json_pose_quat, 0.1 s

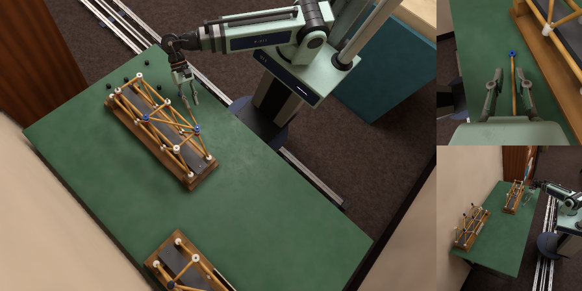R 484 -142 58, 25 73 -63, 94 -33 0, 24. Base. Camera 904 237 1012, -35 -18 -92, -68 72 12
{"arm": {"position": [0.484, -0.142, 0.058], "rotation": [0.250, -0.736, -0.523, -0.349], "gripper": 0.024}, "base": [0.000, 0.000, 0.000]}

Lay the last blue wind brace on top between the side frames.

{"arm": {"position": [0.483, -0.142, 0.058], "rotation": [0.250, -0.737, -0.522, -0.350]}, "base": [0.000, -0.022, -0.002]}
